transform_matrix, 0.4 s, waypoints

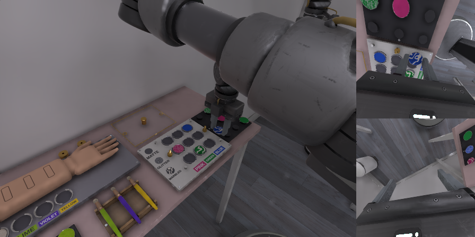R 506 -278 229, 0 0 -100, 0 100 0, 110. L 418 129 61, 1 0 -100, -96 -29 0, 36. Base. Camera 20 497 521, 69 -37 -63, -45 -89 2
right matrix: -1.000 0.000 -0.002 0.506 0.000 1.000 0.000 -0.278 0.002 0.000 -1.000 0.229; gripper: 0.110
left matrix: 0.294 -0.956 0.005 0.418 -0.956 -0.294 -0.004 0.129 0.005 -0.004 -1.000 0.061; gripper: 0.036
base: 0.000 0.000 0.000

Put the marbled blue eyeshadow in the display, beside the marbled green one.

right matrix: -1.000 0.000 -0.001 0.506 0.000 1.000 0.000 -0.279 0.001 0.000 -1.000 0.229
left matrix: 0.294 -0.956 -0.005 0.410 -0.956 -0.294 0.000 0.167 -0.001 0.005 -1.000 0.044; gripper: 0.033
